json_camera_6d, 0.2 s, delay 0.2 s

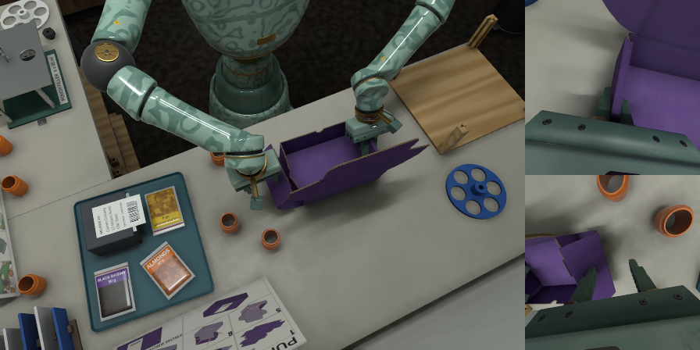R -3 21 883, 15 32 93, -92 38 2, 58. L 290 -54 992, 17 76 63, -94 32 -13, 9. Camera 907, 1 -40 -92
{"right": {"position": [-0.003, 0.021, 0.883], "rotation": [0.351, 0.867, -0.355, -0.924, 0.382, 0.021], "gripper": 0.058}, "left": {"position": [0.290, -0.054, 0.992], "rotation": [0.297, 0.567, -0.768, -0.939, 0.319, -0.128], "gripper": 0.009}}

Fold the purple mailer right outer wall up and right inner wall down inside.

{"right": {"position": [0.050, 0.001, 0.884], "rotation": [0.348, 0.868, -0.355, -0.895, 0.420, 0.150], "gripper": 0.062}, "left": {"position": [0.293, -0.049, 1.000], "rotation": [0.278, 0.546, -0.790, -0.936, 0.338, -0.096], "gripper": 0.000}}
